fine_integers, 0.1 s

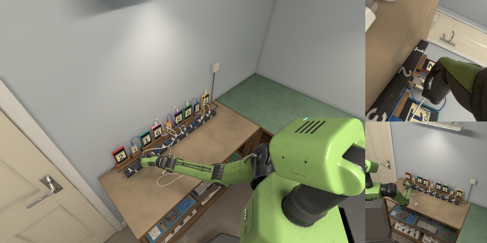R 672 -366 79, 69 -69 -22, 71 70 1, 0, tips 17 39 108, 19 50 108, 7 46 62, -10 44 56. Base. Camera 245 208 1041, 20 -67 -72, -97 -25 -3
67152,-36603,7892,7133,16837,-5527,0,1676,3915,10755,1939,4952,10773,663,4562,6243,-1002,4366,5558,0,0,0

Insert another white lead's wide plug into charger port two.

67086,-36695,6867,7101,16958,-5594,0,2082,6143,9061,2439,3047,9079,662,4562,6255,-1000,4363,5566,-3,-1,-1
